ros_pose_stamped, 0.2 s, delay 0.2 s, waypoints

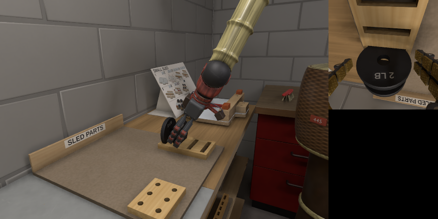R 685 -173 65, 20 -49 -85, 75 64 -19, 128. Base. Camera 987 504 390, -32 -90 -29, -94 34 -3
pose: {position: {x: 0.6847, y: -0.1730, z: 0.0654}, orientation: {x: 0.380, y: 0.883, z: -0.193, w: 0.195}}
gripper: {position: 0.1281}
base: {forward: 0.0000, left: 0.0000, turn_left: 0.000}

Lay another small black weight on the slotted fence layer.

pose: {position: {x: 0.6847, y: -0.1730, z: 0.0674}, orientation: {x: 0.380, y: 0.884, z: -0.193, w: 0.191}}
base: {forward: -0.0004, left: -0.0002, turn_left: 0.000}
